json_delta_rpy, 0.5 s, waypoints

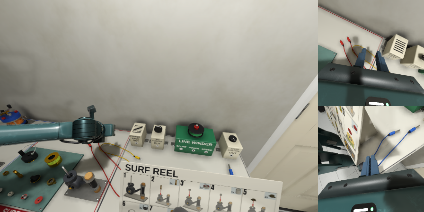R 228 -318 105, 27 64 -72, 92 -40 0, 2. L 484 314 165, 64 16 -75, 24 -97 -1, 29. Base. Camera 117 13 592, 82 12 -56, 15 -99 0

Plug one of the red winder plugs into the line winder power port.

{"right": {"position": {"x": -31.4, "y": 8.6, "z": -68.6}, "rotation": {"roll": -1.1, "pitch": 0.7, "yaw": -3.9}, "grip": 0.00}, "left": {"position": {"x": 27.5, "y": 73.9, "z": -42.3}, "rotation": {"roll": -0.2, "pitch": 0.9, "yaw": 21.0}}, "base": {"forward": -0.7, "left": -0.1, "turn_left": 0.0}}
